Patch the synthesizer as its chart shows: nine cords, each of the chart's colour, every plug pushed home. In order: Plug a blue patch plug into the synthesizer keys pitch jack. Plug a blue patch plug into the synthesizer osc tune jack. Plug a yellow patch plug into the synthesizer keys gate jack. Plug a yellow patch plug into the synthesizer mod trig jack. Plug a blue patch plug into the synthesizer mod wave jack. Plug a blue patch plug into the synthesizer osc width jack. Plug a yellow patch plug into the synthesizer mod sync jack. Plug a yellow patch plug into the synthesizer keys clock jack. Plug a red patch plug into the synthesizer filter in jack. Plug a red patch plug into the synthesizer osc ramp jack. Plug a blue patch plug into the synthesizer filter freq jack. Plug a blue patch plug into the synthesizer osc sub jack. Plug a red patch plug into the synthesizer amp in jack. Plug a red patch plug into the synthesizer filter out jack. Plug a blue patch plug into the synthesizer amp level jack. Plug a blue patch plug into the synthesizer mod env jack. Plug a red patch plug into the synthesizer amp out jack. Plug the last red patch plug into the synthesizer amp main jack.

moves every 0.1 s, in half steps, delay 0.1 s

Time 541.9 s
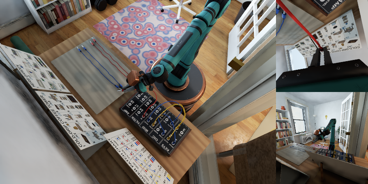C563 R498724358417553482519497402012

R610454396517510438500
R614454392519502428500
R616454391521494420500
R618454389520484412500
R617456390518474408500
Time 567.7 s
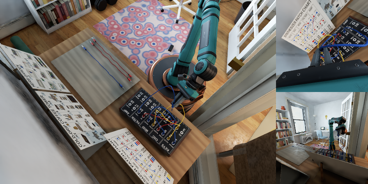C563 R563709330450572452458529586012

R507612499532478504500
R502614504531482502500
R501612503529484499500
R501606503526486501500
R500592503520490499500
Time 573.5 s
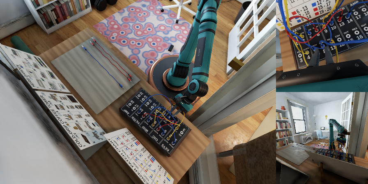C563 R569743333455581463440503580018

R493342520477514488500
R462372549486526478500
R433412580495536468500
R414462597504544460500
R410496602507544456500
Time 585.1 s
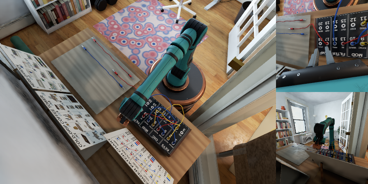C563 R506730346500590544577528443021

R456482609500572577500
R451512625499574576500
R450526633497574578500
R450534636496574579500
R450538639493572579500
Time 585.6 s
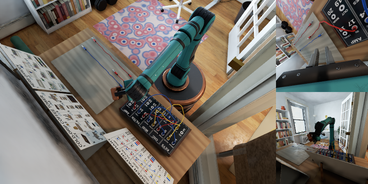C563 R495731373475583550509553416021

R450542642490570581500
R451546645485566582500
R453552644483562581500
R454558640481558577500
R457566625484548567500
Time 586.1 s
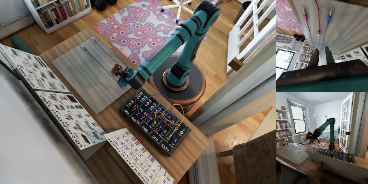C563 R484742404456567559439526425021

R462574608486540555500
R472584583492530538500
R480586560496522523500
R488572540501512511500
R493550525501508506500
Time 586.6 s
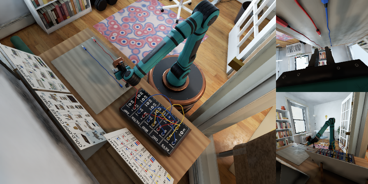C563 R477759422452558566420501441021

R498526513
hold
hold
hold
R503510500500494500500
R503522500500490500500
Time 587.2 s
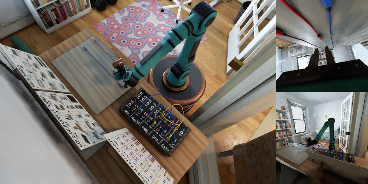C563 R476763423453557567419500442021

R502534501500486500500
R502540501500486500500
R502540501500490500500
R503534500500494500500
R502524501
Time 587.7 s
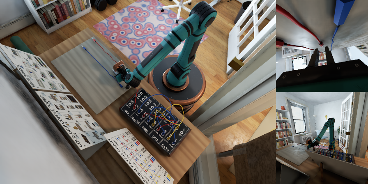C563 R476771423447557562424500435021

R502516501
R502508501
hold
hold
R502502501498500499479
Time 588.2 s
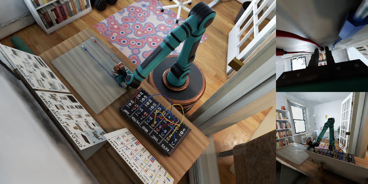C563 R476774423446557562424500434021

hold
R502502501
R502502501500500500500
hold
hold
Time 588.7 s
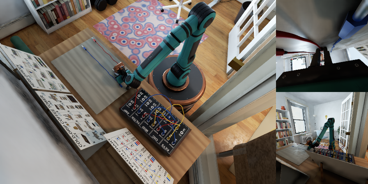C563 R476774423446557562425500434012

R502492501
R502476501
R505444497497498500500
R511410491497494503500
R520378480496486505500
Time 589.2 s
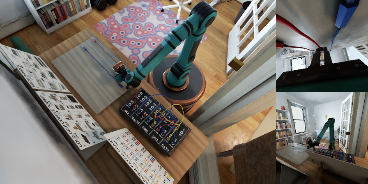C563 R477766423445558561425500433012

R527358470497476506500
R540352455504460496500
R550362442516444485500
R557384432530430471500
R559410428540420464500
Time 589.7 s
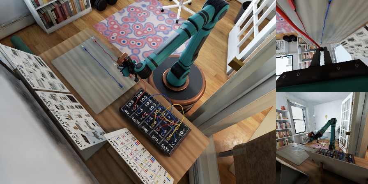C563 R486736412432559545452510413012

R560434428549416461500
R560452429552414464500
R559460430554414466500
R558464432553412469500
R558468434556412474500
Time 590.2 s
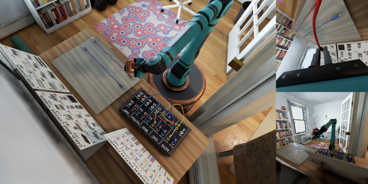C563 R499724396427565523520552417012

R559470434557410477500
R559474434556410481500
R560474435555410484500
R560476435556410489500
R561478435556408492500
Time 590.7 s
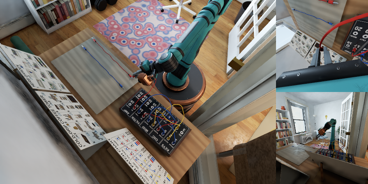C563 R512718381428569502567570478012

R561480436556408496500
R561482437554408499500
R560484438554406502500
R561486438554406506500
R558486438552406508500
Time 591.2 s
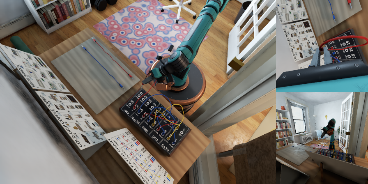C563 R525714367434573483554563556012

R560486438551406512500
R559492440550406515500
R558504441550408516500
R550532448551412515500
R542562457551418513500
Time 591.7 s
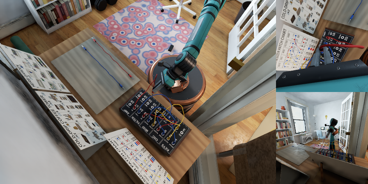C563 R538714354444576468492534594012

R526590474546436506500
R514606491539456500500
R504610499532470498500
R503608503527478496500
R501592503519484497500
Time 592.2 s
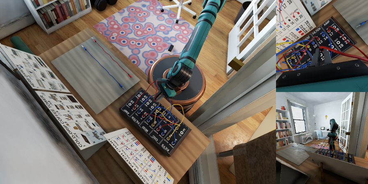C563 R542737350454584473457506590012

R501574503510492498500
R501552503505496498500
R503532504
R501516503
hold
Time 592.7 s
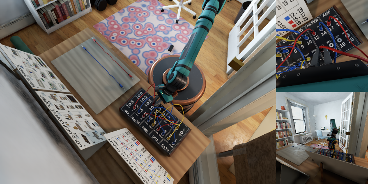C563 R542748351456586475454501589012

hold
hold
R502500501498500508500
R502506501496500512500
R504512502495500513500
R501518503497500510500
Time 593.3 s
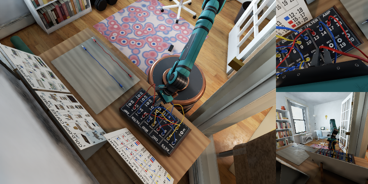C563 R542749350452584474454501589012

R501518503
R502516501
R502510501
hold
hold
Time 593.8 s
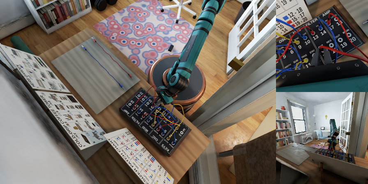C563 R542753351449582474454500589012

hold
R502508501
R502518501
R502526501
R502530501
R502530501
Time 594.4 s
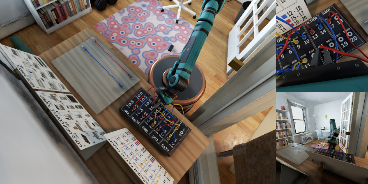C563 R542756351449582474454499589012

R502534501
R502530501
hold
R502512501
R502510501
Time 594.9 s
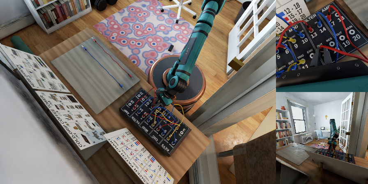C563 R542759351448581473454500589012

R502502501
R502496501
R502494501
hold
hold
R502494501498500499510
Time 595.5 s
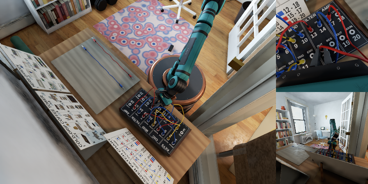C563 R541759351449582474454499589012

R502494501498500499506
R504494502
R507490504
R512478506
R522456514499500502500
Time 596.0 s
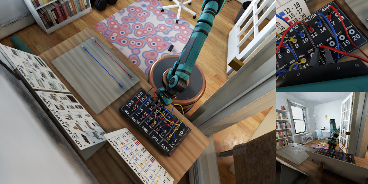C563 R543757351450582474454500589018

R529434518497502501500
R527400517489506499503
R516374513483510493500
R496358516478518486500
R476360526477528478500
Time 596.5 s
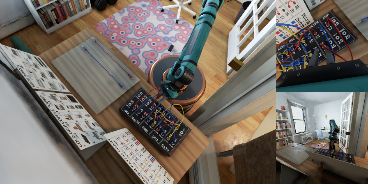C563 R547735354451581469459510591021

R448376542479540469500
R425398554482548459500
R412424561483548453500
R411446563486546452500
R412468562487544452500
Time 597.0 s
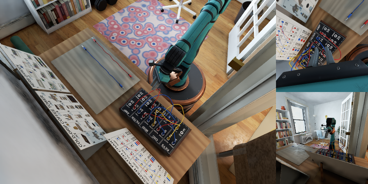C563 R531714365468590471498530595021

R414488562487540450500
R414504560486538447500
R414524560485534444500
R414540561483532442500
R415558561481530439500
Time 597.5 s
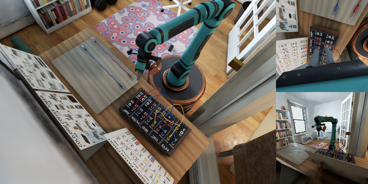C563 R512715378499594465538533587021

R415572561478528435500
R421582556477526437500
R430588550478522440500
R444590542480518447500
R456592535484514453500
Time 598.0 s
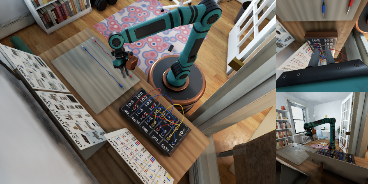C563 R495734390532579447567521572021

R466594529487512460500
R475594523490510465500
R481592518493508469500
R485588513496506472500
R489576512497506476500
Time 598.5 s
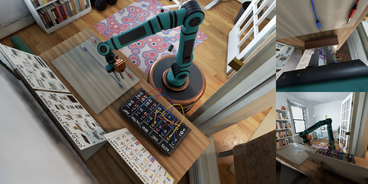C563 R488755395548563439576506565021

R492556509497504482500
R496532507499502489500
R500514503
hold
hold
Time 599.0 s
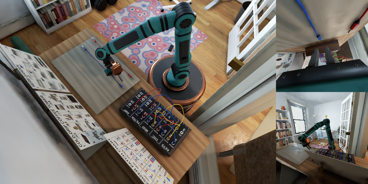C563 R487763396552557437577500564021

hold
hold
hold
R503496500
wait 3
R501514498500498500500
R501530496500496500500
R501546496502494501500
